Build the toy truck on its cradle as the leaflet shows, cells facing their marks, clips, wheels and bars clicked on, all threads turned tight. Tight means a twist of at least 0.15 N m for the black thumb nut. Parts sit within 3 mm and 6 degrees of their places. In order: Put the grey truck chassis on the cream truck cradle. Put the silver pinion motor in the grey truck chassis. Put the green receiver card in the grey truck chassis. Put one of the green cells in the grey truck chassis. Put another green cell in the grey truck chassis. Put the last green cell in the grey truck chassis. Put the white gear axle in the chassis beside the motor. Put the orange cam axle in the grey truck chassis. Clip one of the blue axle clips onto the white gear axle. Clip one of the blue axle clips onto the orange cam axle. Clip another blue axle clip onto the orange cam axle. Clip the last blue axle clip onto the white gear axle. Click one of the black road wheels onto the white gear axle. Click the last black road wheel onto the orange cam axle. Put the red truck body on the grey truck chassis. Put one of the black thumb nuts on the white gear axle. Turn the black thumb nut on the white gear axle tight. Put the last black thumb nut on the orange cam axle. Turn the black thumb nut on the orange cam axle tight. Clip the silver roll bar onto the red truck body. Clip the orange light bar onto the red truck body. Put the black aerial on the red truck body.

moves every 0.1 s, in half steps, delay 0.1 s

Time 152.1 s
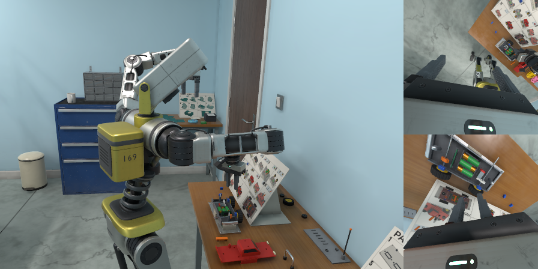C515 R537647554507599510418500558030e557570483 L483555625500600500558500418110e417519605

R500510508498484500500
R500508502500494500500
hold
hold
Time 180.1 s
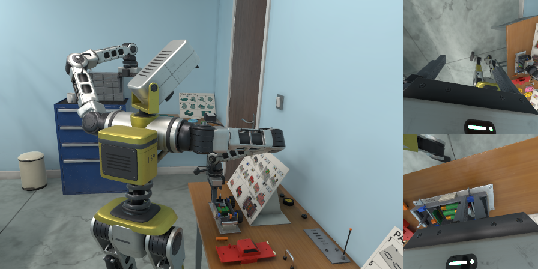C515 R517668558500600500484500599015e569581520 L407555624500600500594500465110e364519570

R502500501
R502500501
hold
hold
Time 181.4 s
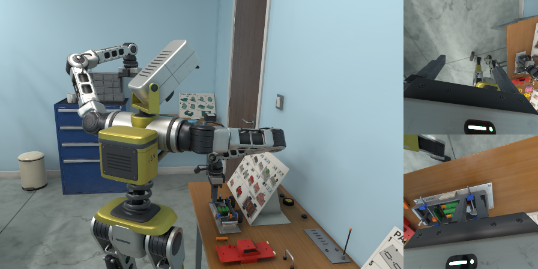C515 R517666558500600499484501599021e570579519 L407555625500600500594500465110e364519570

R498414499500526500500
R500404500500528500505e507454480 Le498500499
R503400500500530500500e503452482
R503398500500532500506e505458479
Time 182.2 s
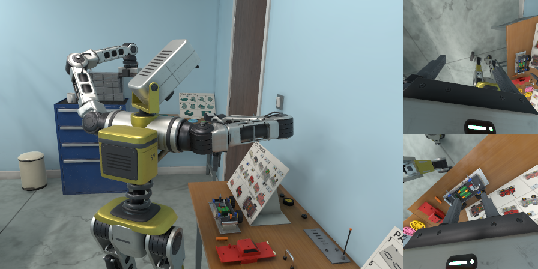C515 R519624558500600500527500596047e573563509 L407555624500600500594500465110e364519570

R551414504500536500500
R563422505500536500506
R571430506498536499500
R574438506498536499505
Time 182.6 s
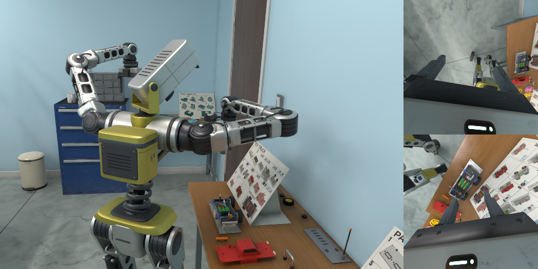C515 R530605559500600501553499585059e573558501 L407555625500600500594500465110e364519570

R565452504500532500500
R552468502500528500500
R535486503498520499500
R518502503501514498500
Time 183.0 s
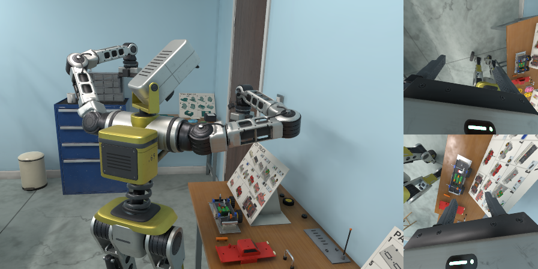C515 R544594559499600500572500569064e574557496 L408555624500600500594500465110e364519570

hold
R501504498500502500500
R500502500
hold
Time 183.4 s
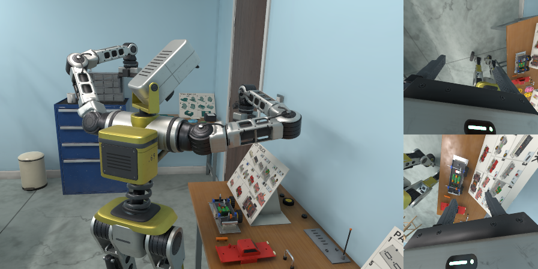C515 R547594560500600501577500564064e574558495 L407555625500600500594500465110e364519570

hold
B500500508
B500500525
R499498502 L497500500 B500500540
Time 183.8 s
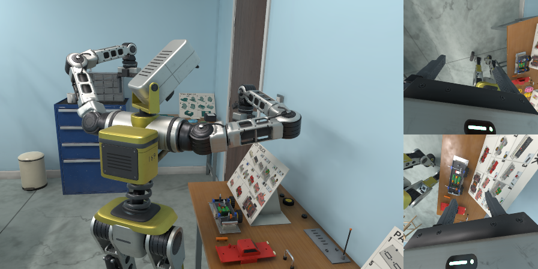C515 R546594562500600501576500565064e574558496 L405555624500600500594500467110e363519570

R498498503 B500500546
B500500541
B500500526
B503500510
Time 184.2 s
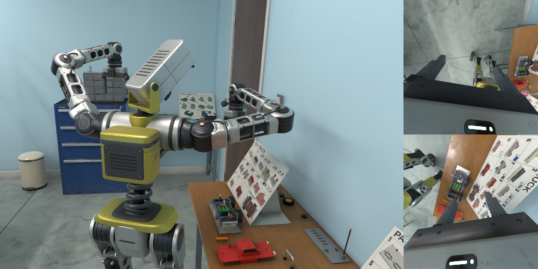C515 R537594574500600500567500575064e573558513 L389555618500600500598500479110e355519559

R503502497 L503500500 B514500508
B530500516
B543501525
R499502510 B550502530
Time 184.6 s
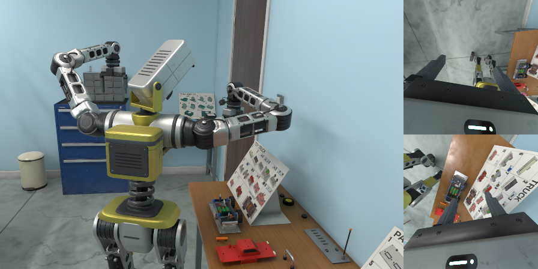C515 R536594582500600501564499577064e574558524 L387554621500600501598500482110e353519561

B551502531
B544501528
B532500520
B517500510
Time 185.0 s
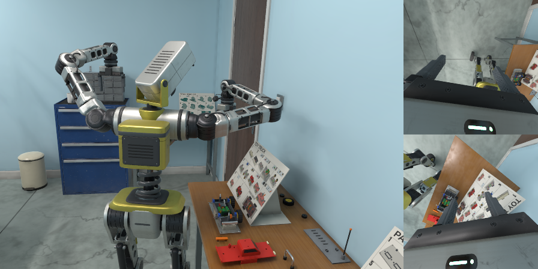C515 R530594616500600500556500583064e574558558 L379555640500600500600500492110e351519574

R501498492
hold
R500498497
hold
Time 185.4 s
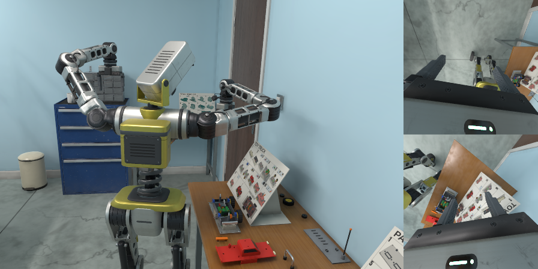C515 R530594618500600501556500583064e574558564 L378555640500600500600500493110e351519577

hold
hold
hold
hold
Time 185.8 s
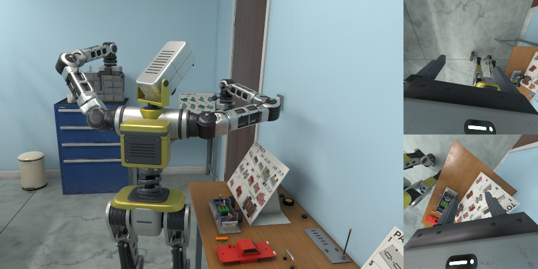C515 R530594618500600501556500583064e574558564 L378555641500600500600500493110e351519576

hold
hold
R500504497500502503500
R502510496498502507500
R502514493497504512500
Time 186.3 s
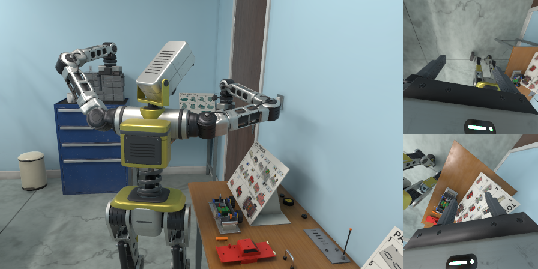C515 R530594618499600500556500583064e574558563 L378555641500600500600500493110e351519577

R503520490497506515500e511526481
R503524488497508518500e511534478
R506526485495512522500e514534466
R511526481496516524500e512530460
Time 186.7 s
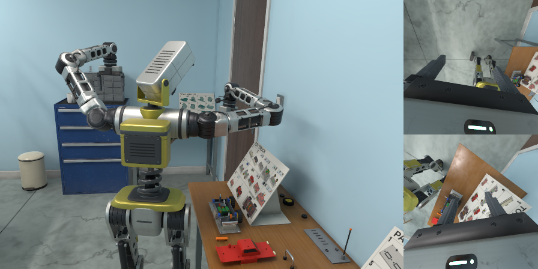C515 R530598616490599498558508581064e576563559 L378555641500600500600500493110e351519576

R515528478496518524500e513530452
R519528475494520525500e511526443
R524526473496524524500e509518434
R530522471496526521500
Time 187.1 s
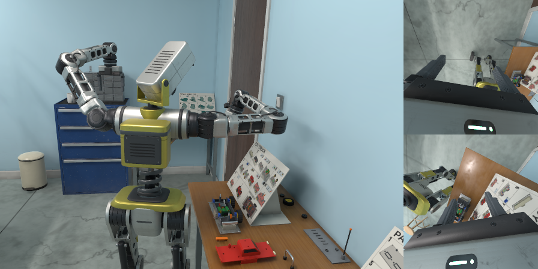C515 R533605611469595497566524571064e579570549 L378555641500600500600500493110e351519577

R535516467497528518500
R539512466498530514500e496490427 Le499500498
R544508465497530510500e490476423
R553504461497532505500e485460420
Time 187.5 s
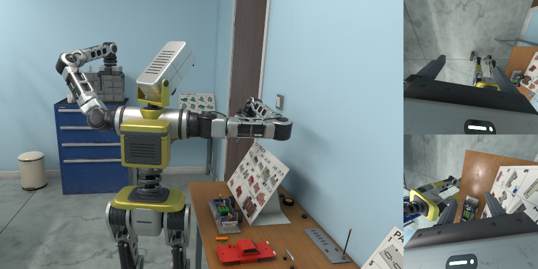C515 R541609605456590503575535556064e579571533 L378555641500600500600500493110e351519577

R554496459496530498500e481452428
R558492457495530491500e475442436
R561490451495528484500e467430439
R562484446493522478500e462426449
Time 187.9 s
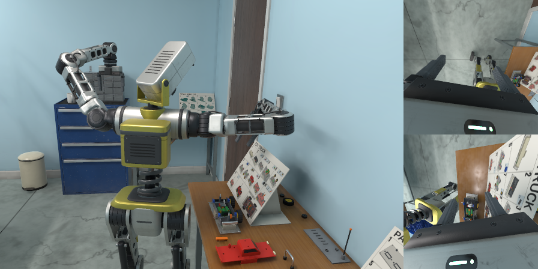C515 R553608595458590511587536535064e575561517 L378555641500600500600500493110e351519577

R558480444489518473500e459428458
R552480446488516472500e458432467
R544478450489512473500e457438475
R538476455489508476500e461444483
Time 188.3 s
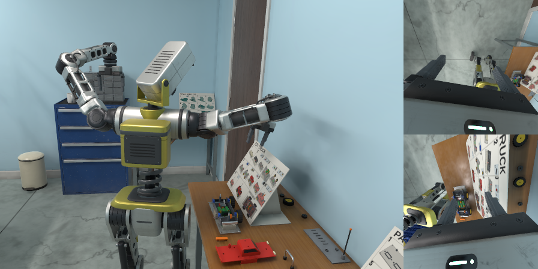C515 R566604583478597510596520519064e566545507 L378555641500600500600500493110e351519577

R530478461488508479500e466454489
R524482469491506482500e469462494
R519484475492504486500e473470496
R512488483494502489500e483480498
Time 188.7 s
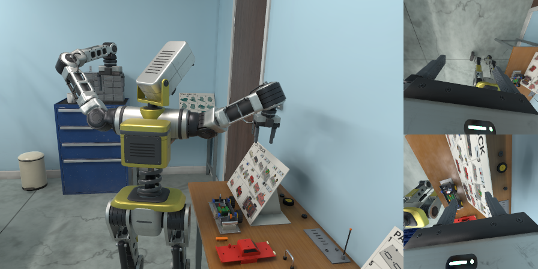C515 R573599575495600503599504512064e558534504 L378555641500600500600500493110e351519577

R505494491e492490499
R502498496
hold
hold
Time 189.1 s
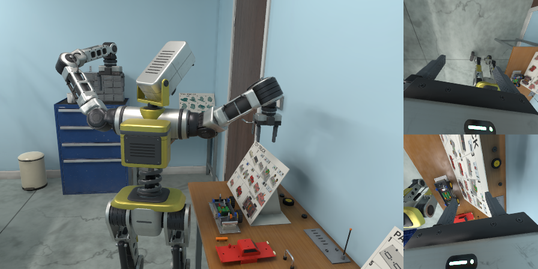C515 R575598572500600500599500511064e555531503 L378555641500600500600500493110e351519577

R508498504503500500500
R521500507511500501500
R540508512524500501500
R556518516535502503500
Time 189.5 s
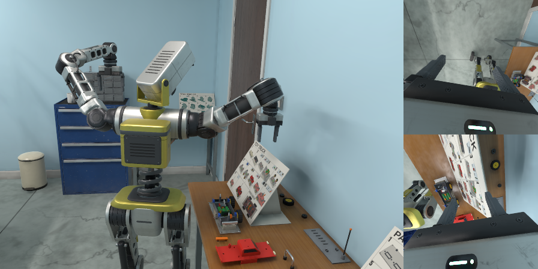C515 R577598573499600504599500511064e556532502 L378555641500600500600500493110e351519577

R571528522547502504500
R581536525553500506500
R577552523549500504500
R566568519540500502500
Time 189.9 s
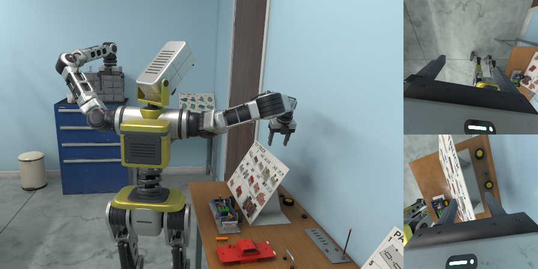C515 R592603577496593537599501510064e558545495 L378555641500600500600500493110e351519577

R551578513530500502500e520568497
R540586509521500501500e521564504
R529594508513502500500e520556509
R522596505507502499500
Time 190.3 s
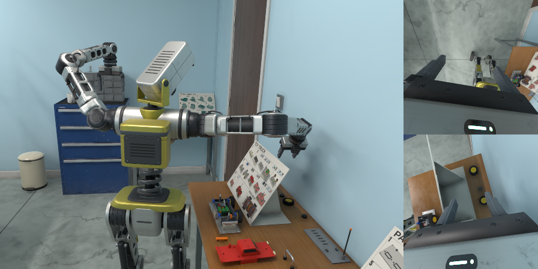C515 R604620581493581558599500511064e563560494 L378555641500600500600500493110e351519577

R517598502
R513598500
R513598500500500500500e521542527
R513596500e516548530
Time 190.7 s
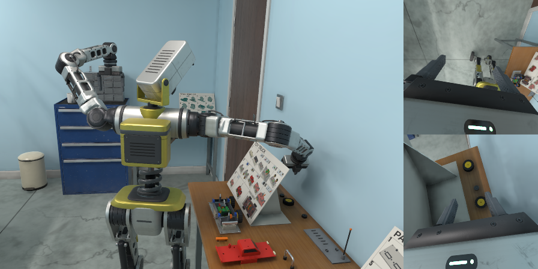C515 R608642582494579561599500510064e567569499 L378555641500600500600500493110e351519576

R511586501e515546529
R508572501e509534524
R504552499e507526518
R504530499
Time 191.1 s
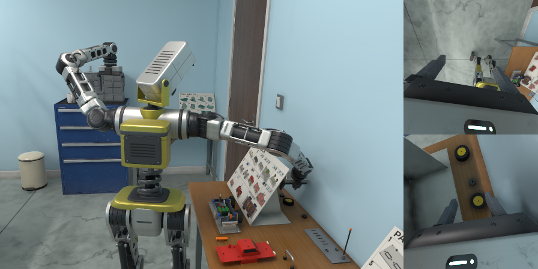C515 R610661582493579561599500510064e571580505 L378555641500600500600500493110e351519577

R502514499
hold
hold
hold
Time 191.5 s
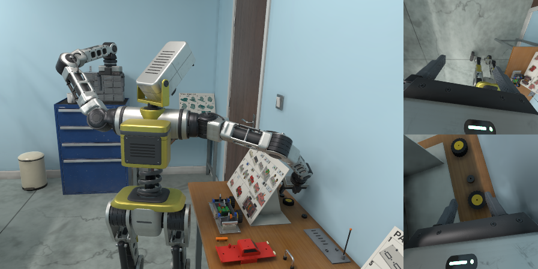C515 R611666582494579561599500510064e571582507 L378555641500600500600500493110e351519577

hold
Re502494503
Re507478512
Re511474517
Re513470523
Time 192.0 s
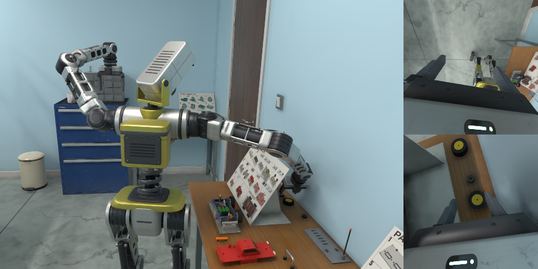C515 R611666582494579561599500510064e572579508 L378555641500600500600500493110e351519576

Re512474521
Re512476521
Re509478521
Re507478522 Le497496500
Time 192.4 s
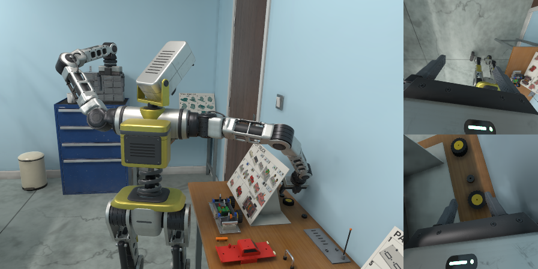C515 R611666582494579561599500510064e575574513 L378555641500600500600500493110e351519577

Re507480522 Le498502501
Re505484519
R501500502e505484522
Re505484522
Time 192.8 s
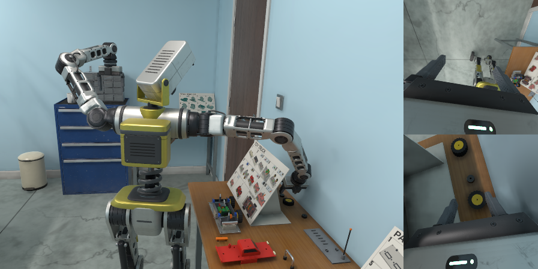C515 R611666582494579561599500510064e576569517 L378555641500600500600500493110e351519577

Re505486522
Re503486520
Re503488520
Re502488519
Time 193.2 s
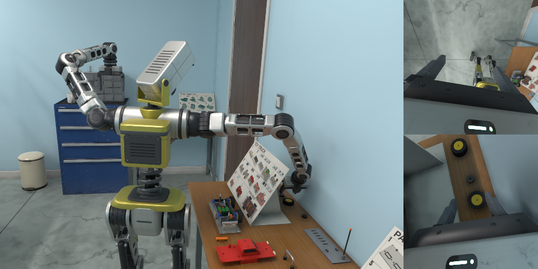C515 R611666582494579561599500510064e577566522 L378555641500600500600500493110e351519577

Re502488519
Re502490519
Re501490517
Re502492519
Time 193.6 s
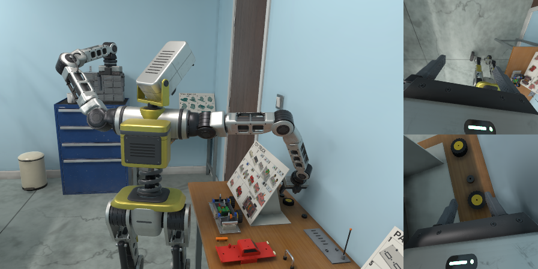C515 R611666582494579561599500510064e578564527 L378555641500600500600500493110e351519577

Re502492519
Re502494519
Re501492520
Re501494520
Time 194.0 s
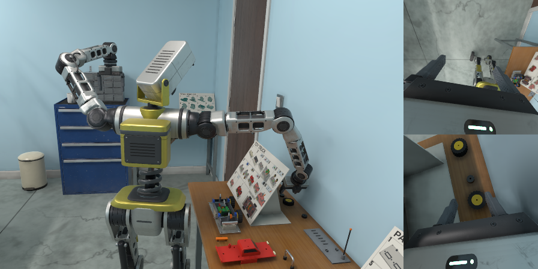C515 R611666582493579561599500510064e578562531 L378555641500600500600500493110e351519577

Re501494520
Re501494520
hold
R500500500
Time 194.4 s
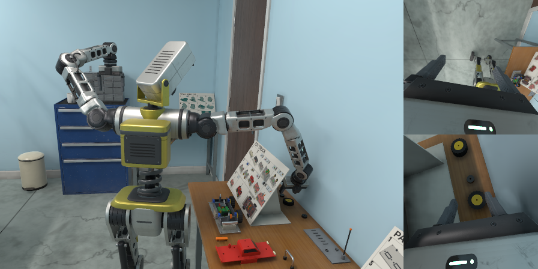C515 R611666582493579561599500510064e579561535 L378555641500600500600500493110e351519577

hold
hold
R505512503
R511524507
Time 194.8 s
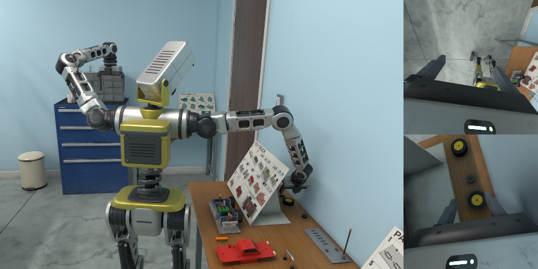C515 R611666582494579561599500510064e579561536 L378555641500600500600500493110e351519577

R512532506502498499500
R512536506
R507536505
R502534503
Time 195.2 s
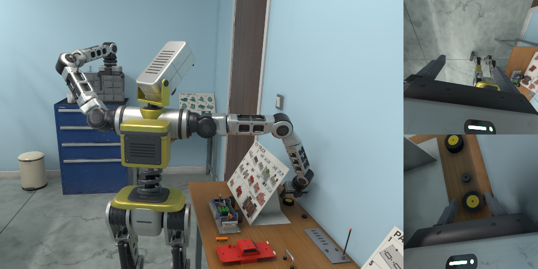C515 R613673584493579562599500511064e579569536 L378555641500600500600500493110e351519577

R501530502
R500524500
R500512500
hold
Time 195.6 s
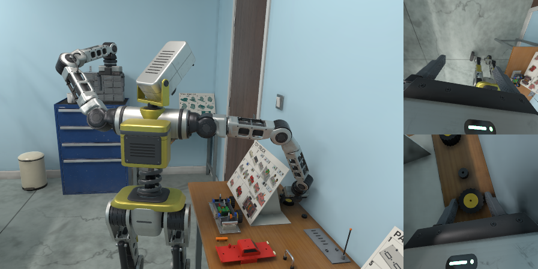C515 R613679584493579562599500511064e579576536 L378555641500600500600500493110e351519577

hold
R500500500500500500460
R500500500500500500460
R500500500500500500460
R500500500500500500490
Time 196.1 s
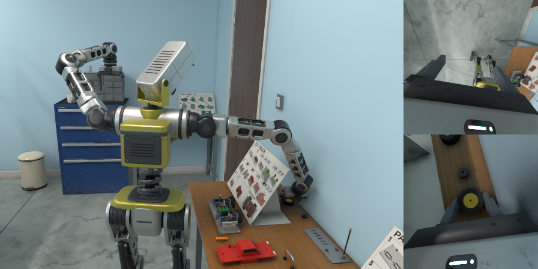C515 R614679584493579562599500511055e579576536 L378555641500600500600500493110e351519577

R500500500500500500490
R500500500500500500490
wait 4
R496486498
R493470498
R490458497
R486452498498500501500
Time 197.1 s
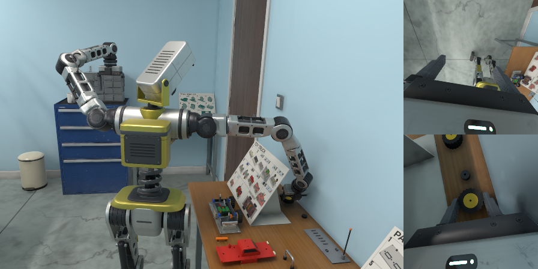C515 R613676583494579562599499511055e579572536 L378555641500600500600500493110e351519577

R482454506494500499500
R477458523492500499500
R470458546490500500500
R467456565487500500500
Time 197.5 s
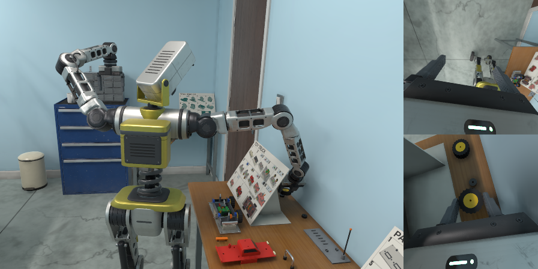C515 R609666586494581559599499511055e578560536 L378555641500600500600500493110e351519577

R472442574494498499500
R477426574506494501500
R485416571512492503500
R491410569518492503500
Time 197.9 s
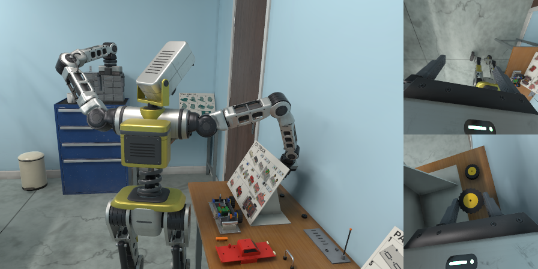C515 R602651603493582557599500513055e576549541 L378555641500600500600500493110e351519577

R494408569518492503500
R491408569519492505500e485468510
R485410565521492504500
R477408561524492504500
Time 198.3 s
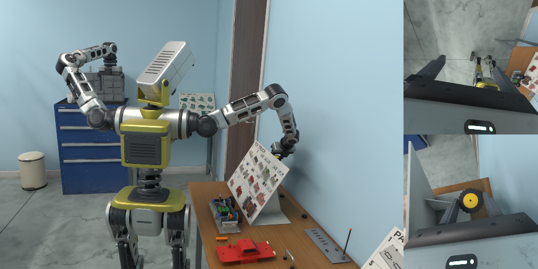C515 R600630618487573567598500519055e572541543 L378555641500600500600500493110e351519577

R461406551531494506500
R446408541535496508500
R434410532537496509500
R427412524540496509500
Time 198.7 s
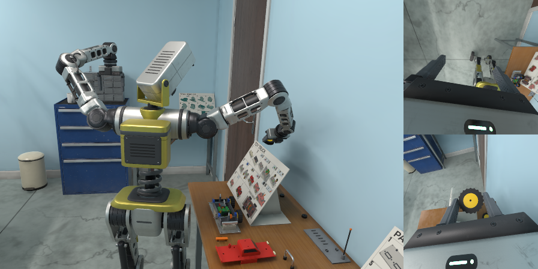C515 R590610629481555581597500523055e570537537 L378555641500600500600500493110e351519577

R426414523542496510500
R428416522539496510500
R435426518533498509500
R446438515529498508500
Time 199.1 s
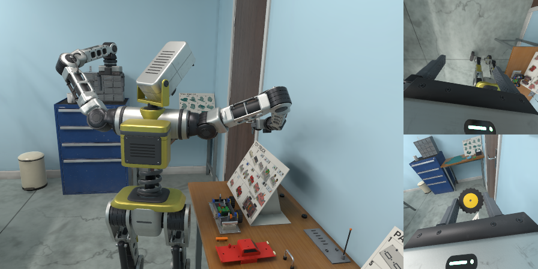C515 R574591633476527593597500525055e570541522 L378555641500600500600500493110e351519577

R462456510521498507500
R478474505512498503500
R490490503
R497496502
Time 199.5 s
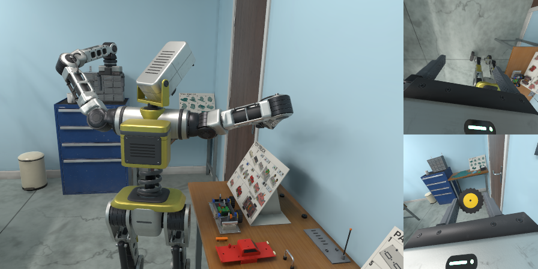C515 R566582635474513596596500527055e571547517 L378555641500600500600500493110e351519577

hold
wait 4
R499500498
R494500499498498501500
R490498500498496501500
